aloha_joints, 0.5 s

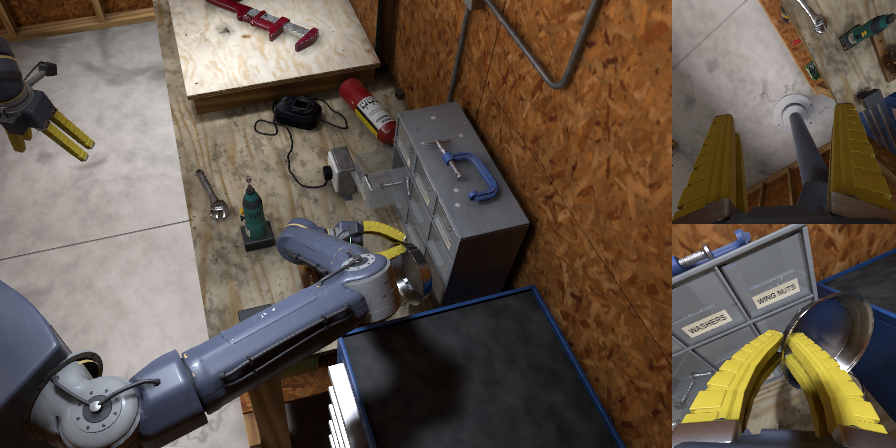R joints 89 29 -126 93 73 -135 28, 721 -381 187, 58 -79 -18, -77 -48 -42, 2. L joints 117 56 -82 133 -111 123 -125, 402 260 438, 17 0 -98, 30 -95 5, 110. Camera -54 -659 1313, 53 31 -79, 51 -86 1
[2.046, 0.974, -1.437, 2.323, -1.929, 2.148, -2.183, 1.00, 1.553, 0.513, -2.193, 1.631, 1.278, -2.358, 0.494, 0.02]

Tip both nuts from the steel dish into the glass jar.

[2.045, 0.974, -1.437, 2.323, -1.929, 2.148, -2.183, 1.00, 1.474, 0.533, -2.221, 1.683, 1.146, -2.589, 0.714, 0.00]
